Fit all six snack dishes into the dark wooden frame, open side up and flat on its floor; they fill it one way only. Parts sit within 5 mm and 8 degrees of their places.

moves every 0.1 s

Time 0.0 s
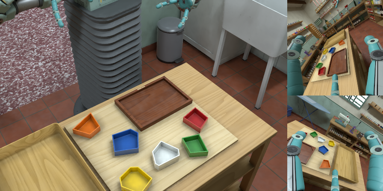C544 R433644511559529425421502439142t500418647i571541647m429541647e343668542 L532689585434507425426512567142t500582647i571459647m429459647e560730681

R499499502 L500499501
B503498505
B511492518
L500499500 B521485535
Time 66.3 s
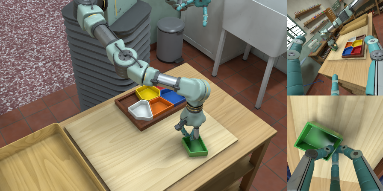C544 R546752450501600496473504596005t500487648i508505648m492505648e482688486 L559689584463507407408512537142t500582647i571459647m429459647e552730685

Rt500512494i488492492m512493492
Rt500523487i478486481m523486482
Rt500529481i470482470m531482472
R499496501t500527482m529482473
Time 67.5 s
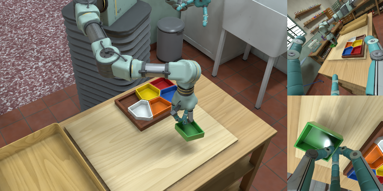C544 R535735457503600496447504584000t500490646i505504646m495504645e467680477 L559689584463507407408512537142t500582647i571459647m429459647e552730685

R443493538500456500500
R442496539500455500500
R442498539500455501500
R442500539500455501500
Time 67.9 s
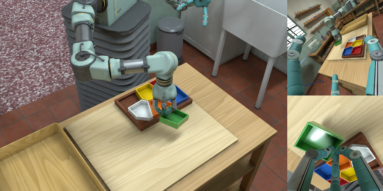C544 R517734468504600497414505550000t500490646i505504646m495504645e447680472 L559689584463507407408512537142t500582647i571459647m429459647e552730685

R443500538500455501500
R444501538501455500500
R444502538501456500500
R444503538501456500500
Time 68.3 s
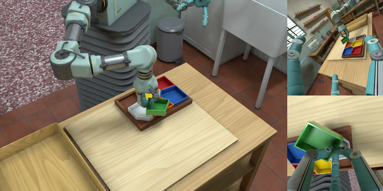C544 R500735479504600499400505504000t500490646i505504646m495504645e429678471 L559689584463507407408512537142t500582647i571459647m429459647e552730685

R445503537500457500500
R447503536500458500500
R451503533500462500500
R457503529500466500500
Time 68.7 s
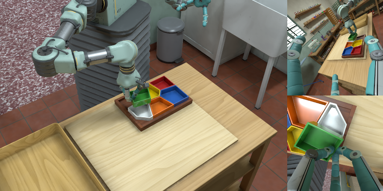C544 R484737490504600501408504461000t500490646i505504646m495504645e414676474 L559689584463507407408512537142t500582647i571459647m429459647e552730685

R466502523500473501500
R475501518501480501500
R484500512501488500500
R491499507501494500500
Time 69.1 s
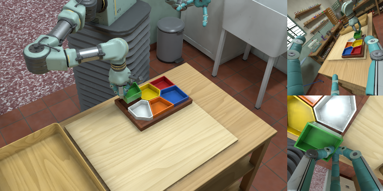C544 R476738495503600502418504442000t500490646i505504646m495504645e406675476 L559689584463507407408512537142t500582647i571459647m429459647e552730685

hold
R498498501500499500500
R499498501
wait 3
R500498501
R501498501
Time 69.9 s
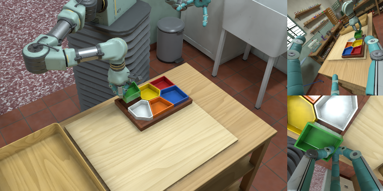C544 R475738495503600502419504441000t500490646i505504646m495504645e405675476 L559689584463507407408512537142t500582647i571459647m429459647e552730685

hold
hold
hold
R499502500
R499507499501499499500
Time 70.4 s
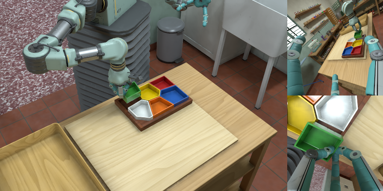C544 R476738495503600502419504441000t500490646i505504646m495504645e405675476 L559689584463507407408512537142t500582647i571459647m429459647e552730685

R499510499
R499510499
R500510500
R500510501
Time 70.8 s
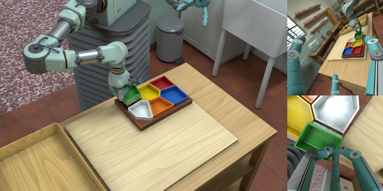C544 R476741494504600503420505441000t500490646i505504646m495504645e405675476 L559689584463507407408512537142t500582647i571459647m429459647e552730685

R501510501
R502509501
R502508500
R501508501
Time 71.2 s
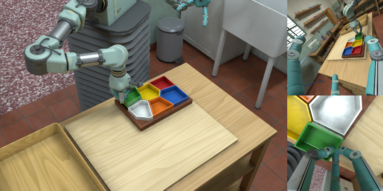C544 R476745494504600503420505441000t500490646i505504646m495504645e406676476 L559689584463507407408512537142t500582647i571459647m429459647e552730685

R500509501
R499510501
R499509501
R499507501
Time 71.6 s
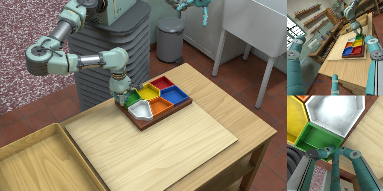C544 R476748494504600503420505441000t500490646i505504646m495504645e406677476 L559689584463507407408512537142t500582647i571459647m429459647e552730685

hold
R500501501
hold
hold
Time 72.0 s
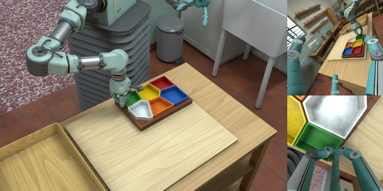C544 R476750494504600503420505441000t500490646i505504646m495504645e407678476 L559689584463507407408512537142t500582647i571459647m429459647e552730685

hold
R499499501t500521488i477485481m523486482
Rt500507497i491495495m508495495
Rt500499500i501500500m499500500
Rt500498500i502501500m498501500
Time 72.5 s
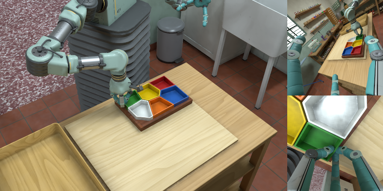C544 R476750494504600503420505441003t500488647i506505647m493505646e406678476 L559689584463507407408512537142t500582647i571459647m429459647e552730685

Rt500497499i502501499m498501499
Ri502501499m498501499
hold
Ri503501500m499501500
Rt500496500i507503500m494502501
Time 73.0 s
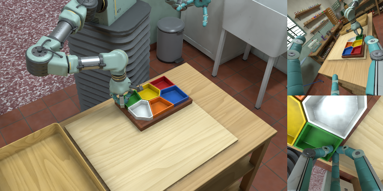C544 R476750494504600503420505441008t500486646i509507646m491507645e406678476 L559689584463507407408512537142t500582647i571459647m429459647e552730685

R500496502i507503501m494503502
R500493502
R500483502m497501501
R499471500499500500500
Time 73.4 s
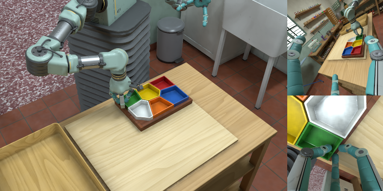C544 R476748494504600503420505441019t500482646i515509646m485509647e406677476 L559689584463507407408512537142t500582647i571459647m429459647e552730685

R496457496497500500500i501500500
R492447490493500499500t500496500i504502500m496502500
R486444479487500498500t500487500i511506500m489506500
R479445468481500497500t500484500i514508500m486508500
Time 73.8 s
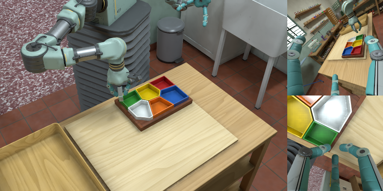C544 R475734491505600497420503440029t500477646i519511646m481511647e403674477 L559689584463507407408512537142t500582647i571459647m429459647e552730685

R472450456475501497500i511506500
R468455449472501496500
R468460448471501496500e462495519
R470466452473501496500
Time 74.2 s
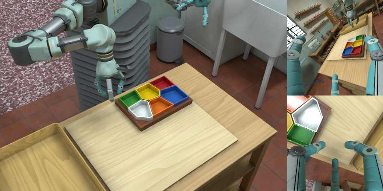C544 R468721478509596474419492441053t500465646i529517647m471517647e391670482 L559689584463507407408512537142t500582647i571459647m429459647e552730685

R476473462478501497500
R482480472484501498500
R489487484490500499500
hold
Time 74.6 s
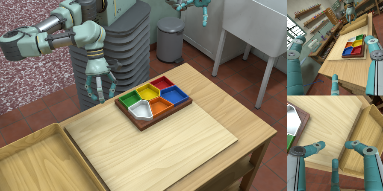C544 R460713464512587452418482445053t500465646i530517647m470517647e383670487 L559689584463507407408512537142t500582647i571459647m429459647e553730685

hold
R499498500
hold
hold
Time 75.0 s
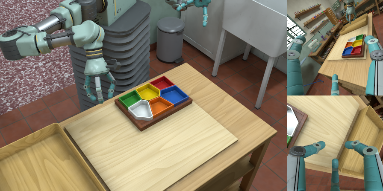C544 R460712463513586451418481445053t500465646i530517647m470517647e383670488 L559689584463507407408512537142t500582647i571459647m429459647e553730685

hold
hold
hold
hold
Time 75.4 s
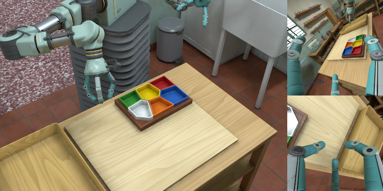C544 R460712463512586451418481445053t500465646i530517647m470517647e383670488 L559689584463507407408512537142t500582647i571459647m429459647e553730685

hold
hold
hold
hold
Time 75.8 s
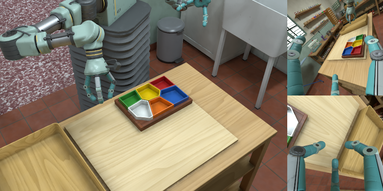C544 R460712463512586451418481445053t500465646i530517647m470517647e383670488 L559689584463507407408512537142t500582647i571459647m429459647e553730685

done
